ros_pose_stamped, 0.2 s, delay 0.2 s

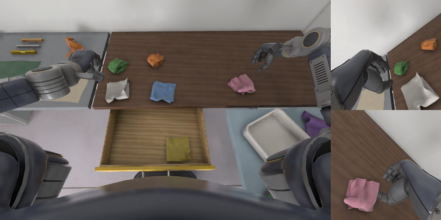R 572 -433 943, 0 0 -100, 99 12 0, 37, tips 15 21 124, 21 73 125, 4 73 125, -12 74 122, -27 76 109. L 489 270 1002, 39 1 -92, -92 -1 -39, 24, tips 15 -27 124, 21 -66 125, 4 -67 125, -12 -67 121, -27 -68 109. Base. Head 0 63. Camera 96 0 1413, 45 0 -89, 0 -100 0
right_pose: {position: {x: 0.5724, y: -0.4331, z: 0.9427}, orientation: {x: 0.665, y: 0.747, z: 0.000, w: 0.002}}
right_gripper: {position: 0.0375}
right_thumb: {thumb_x: 0.0151, thumb_y: 0.0206, thumb_z: 0.1244}
right_index: {index_x: 0.0207, index_y: 0.0731, index_z: 0.1254}
right_middle: {middle_x: 0.0039, middle_y: 0.0731, middle_z: 0.1250}
right_ring: {ring_x: -0.0123, ring_y: 0.0741, ring_z: 0.1219}
right_little: {little_x: -0.0273, little_y: 0.0761, little_z: 0.1094}
left_pose: {position: {x: 0.4890, y: 0.2697, z: 1.0021}, orientation: {x: -0.696, y: 0.689, z: -0.139, w: 0.142}}
left_gripper: {position: 0.0243}
left_thumb: {thumb_x: 0.0148, thumb_y: -0.0269, thumb_z: 0.1243}
left_index: {index_x: 0.0213, index_y: -0.0659, index_z: 0.1254}
left_middle: {middle_x: 0.0040, middle_y: -0.0665, middle_z: 0.1250}
left_ring: {ring_x: -0.0123, ring_y: -0.0670, ring_z: 0.1214}
left_little: {little_x: -0.0272, little_y: -0.0684, little_z: 0.1087}
base: {forward: 0.0000, left: 0.0000, turn_left: 0.000}
head: {pan: 0.001, tilt: 1.101}

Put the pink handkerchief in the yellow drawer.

right_pose: {position: {x: 0.5726, y: -0.4414, z: 0.9236}, orientation: {x: 0.771, y: 0.637, z: -0.001, w: 0.002}}
right_gripper: {position: 0.0374}
right_thumb: {thumb_x: 0.0152, thumb_y: 0.0207, thumb_z: 0.1244}
right_index: {index_x: 0.0208, index_y: 0.0728, index_z: 0.1254}
right_middle: {middle_x: 0.0039, middle_y: 0.0730, middle_z: 0.1250}
right_ring: {ring_x: -0.0123, ring_y: 0.0740, ring_z: 0.1219}
right_little: {little_x: -0.0273, little_y: 0.0765, little_z: 0.1094}
left_pose: {position: {x: 0.4890, y: 0.2697, z: 1.0022}, orientation: {x: -0.696, y: 0.689, z: -0.139, w: 0.142}}
left_gripper: {position: 0.0238}
left_thumb: {thumb_x: 0.0148, thumb_y: -0.0262, thumb_z: 0.1240}
left_ring: {ring_x: -0.0122, ring_y: -0.0666, ring_z: 0.1213}
left_little: {little_x: -0.0273, little_y: -0.0684, little_z: 0.1087}
base: {forward: -0.0002, left: 0.0000, turn_left: 0.000}
head: {pan: 0.000, tilt: 1.101}
